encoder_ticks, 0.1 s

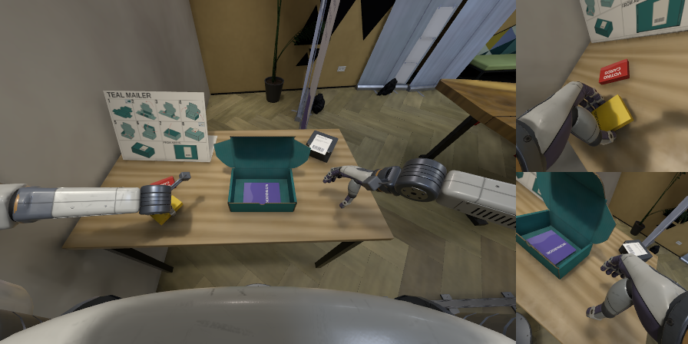R joints 90 85 -110 132 61 -37 48, 421 -250 918, -7 25 -96, 96 27 0, 80, tips 15 -1 124, 21 95 125, 4 94 125, -12 95 122, -28 96 106. L joints 81 64 -119 128 32 -90 134, 413 341 818, 1 2 -100, -56 -83 -2, 51, tips 15 -7 124, 21 -72 125, 4 -73 125, -13 -72 122, -28 -70 109. Torso joints 694. Base. Head 0 52. Camera 126 0 1399, 62 0 -79, 0 -100 0
3074,3012,794,3550,2741,1623,2593,80,15,-1,124,21,95,125,4,94,125,-12,95,122,-28,96,106,2968,2775,694,3501,2414,1027,3573,51,15,-7,124,21,-72,125,4,-73,125,-13,-72,122,-28,-70,109,694,0,0,2048,2048,2639

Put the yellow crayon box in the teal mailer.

3074,3012,794,3549,2741,1624,2592,80,15,-1,124,21,94,125,4,94,125,-12,96,122,-28,97,106,3037,2800,709,3548,2472,988,3536,36,15,-21,123,21,-66,124,4,-69,124,-12,-70,122,-28,-69,109,694,0,0,2048,2049,2639
